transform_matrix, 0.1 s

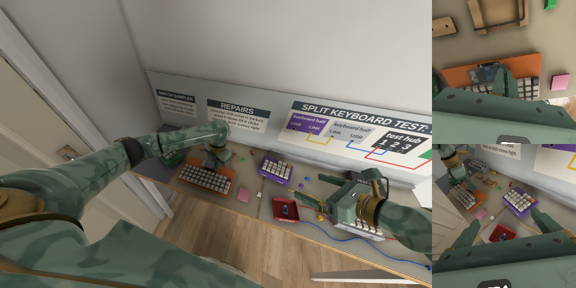R 423 -178 174, 51 64 -58, 78 -62 0, 110. L 474 158 50, 0 1 -100, -39 -92 0, 5. Base. Head 21 47. Camera 117 28 598, 64 24 -73, 36 -93 0
right matrix: 0.359 0.783 0.508 0.423 0.451 -0.622 0.640 -0.178 0.817 0.000 -0.576 0.174; gripper: 0.110
left matrix: 0.921 -0.388 0.000 0.474 -0.388 -0.921 0.005 0.158 -0.002 -0.005 -1.000 0.050; gripper: 0.005
base: 0.000 0.000 0.000
head: 0.363 0.821

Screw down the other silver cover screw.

right matrix: 0.358 0.783 0.508 0.423 0.451 -0.622 0.640 -0.178 0.817 0.000 -0.576 0.174
left matrix: 0.645 -0.764 -0.007 0.474 -0.764 -0.645 0.004 0.157 -0.007 0.003 -1.000 0.051; gripper: 0.000
head: 0.362 0.821
